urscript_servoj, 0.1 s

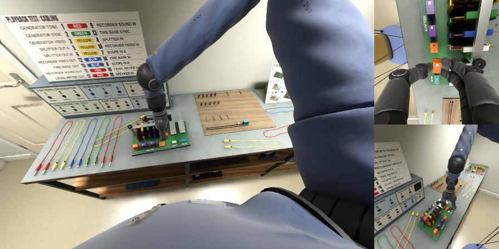R joints 114 9 -120 124 -57 5 -156, 535 64 125, 0 -1 -100, 100 -5 1, 14, tips 0 -18 176, 15 19 178, -15 18 178. Torso joints 705. Base. Head -7 52. Camera 131 -12 714, 61 -7 -79, -12 -99 0
servoj([1.9828, 0.1493, -2.0905, 2.1715, -0.9878, 0.0933, -2.7152])
rq_move(232)
set_thumb([0.000, -0.018, 0.176])
set_index([0.015, 0.019, 0.178])
set_middle([-0.015, 0.018, 0.178])
set_torso([0.705])
set_base([0.000, 0.000, 0.0000])
set_head([-0.1218, 0.9033])

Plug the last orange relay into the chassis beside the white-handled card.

servoj([1.9666, 0.0994, -2.0866, 2.1457, -0.9796, 0.0873, -2.8017])
rq_move(255)
set_thumb([0.000, 0.016, 0.157])
set_index([0.015, -0.011, 0.164])
set_middle([-0.015, -0.012, 0.163])
